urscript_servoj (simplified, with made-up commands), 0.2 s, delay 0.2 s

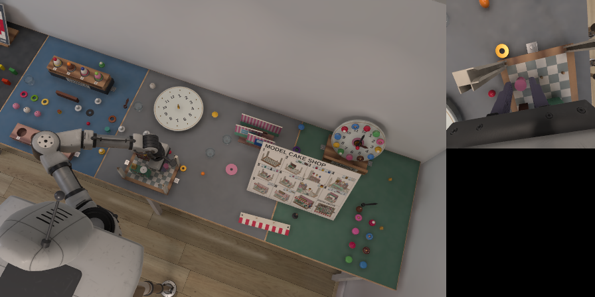R joints -62 99 106 128 -91 -63 -154, 611 -38 42, 0 -17 -99, -100 0 0, 33. Torso joints 651. Base. Camera 188 -402 1643, 34 9 -94, 34 -94 3
servoj([-1.0751, 1.7267, 1.8551, 2.2408, -1.5969, -1.0957, -2.6885])
rq_move(178)
set_torso([0.651])
set_base([0.000, 0.000, 0.0000])

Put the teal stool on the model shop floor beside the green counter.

servoj([-1.1579, 1.7935, 1.7182, 2.2556, -1.7493, -1.1496, -2.6415])
rq_move(164)
set_base([0.000, 0.000, -0.0001])
